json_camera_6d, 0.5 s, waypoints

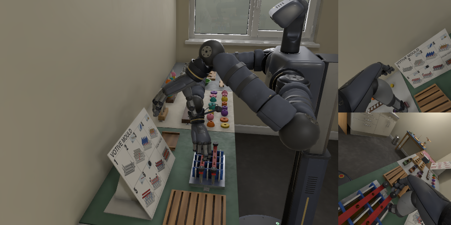R 147 181 1256, 1 91 42, 20 41 -89, 32, tips 15 23 124, 24 70 125, 6 70 125, -10 40 66, -21 39 60. L 21 -2 944, 1 91 41, 98 6 -16, 96, tips 15 12 123, 21 -106 124, 4 -106 125, -13 -107 122, -28 -104 102. Base. Camera 813, -1 -91 -41
{"right": {"position": [0.147, 0.181, 1.256], "rotation": [0.980, -0.091, 0.179, 0.201, 0.407, -0.891], "gripper": 0.032, "thumb": [0.015, 0.023, 0.124], "index": [0.024, 0.070, 0.125], "middle": [0.006, 0.070, 0.125], "ring": [-0.010, 0.040, 0.066], "little": [-0.021, 0.039, 0.060]}, "left": {"position": [0.021, -0.002, 0.944], "rotation": [0.172, -0.406, 0.897, 0.985, 0.064, -0.160], "gripper": 0.096, "thumb": [0.015, 0.012, 0.123], "index": [0.021, -0.106, 0.124], "middle": [0.004, -0.106, 0.125], "ring": [-0.013, -0.107, 0.122], "little": [-0.028, -0.104, 0.102]}, "base": [0.000, 0.000, 0.000]}

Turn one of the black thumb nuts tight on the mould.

{"right": {"position": [0.135, 0.220, 1.238], "rotation": [0.720, -0.290, 0.630, 0.694, 0.292, -0.659], "gripper": 0.032, "thumb": [0.015, 0.023, 0.125], "index": [0.024, 0.070, 0.125], "middle": [0.006, 0.070, 0.125], "ring": [-0.010, 0.041, 0.065], "little": [-0.022, 0.040, 0.059]}, "left": {"position": [0.021, -0.002, 0.943], "rotation": [0.173, -0.406, 0.897, 0.985, 0.064, -0.161], "gripper": 0.096, "thumb": [0.015, 0.012, 0.123], "index": [0.021, -0.106, 0.124], "middle": [0.004, -0.106, 0.125], "ring": [-0.013, -0.107, 0.122], "little": [-0.028, -0.104, 0.102]}, "base": [0.000, 0.000, 0.000]}
